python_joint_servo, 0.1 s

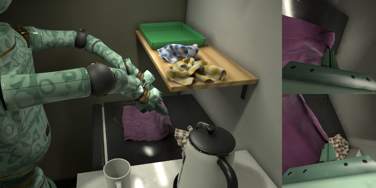R joints 94 -11 -126 62 -144 63 11, 623 59 107, 71 0 -70, 67 -30 68, 2. L joints 82 42 -100 90 50 -54 -5, 635 226 107, 70 -5 -72, 71 -5 70, 2. Torso joints 385. Base. Camera 348 -768 679, 18 86 -48, 98 -21 -1
right.servo_j([1.647, -0.186, -2.198, 1.080, -2.506, 1.093, 0.187])
right.gripper.move(0.002)
left.servo_j([1.428, 0.729, -1.748, 1.566, 0.878, -0.950, -0.089])
left.gripper.move(0.002)
torso.move(0.385)
base.move(0.000, 0.000, 0.000)

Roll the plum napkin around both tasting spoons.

right.servo_j([1.585, -0.204, -2.201, 0.969, -2.501, 1.038, 0.156])
right.gripper.move(0.000)
left.servo_j([1.401, 0.683, -1.748, 1.476, 0.856, -0.897, -0.115])
left.gripper.move(0.004)
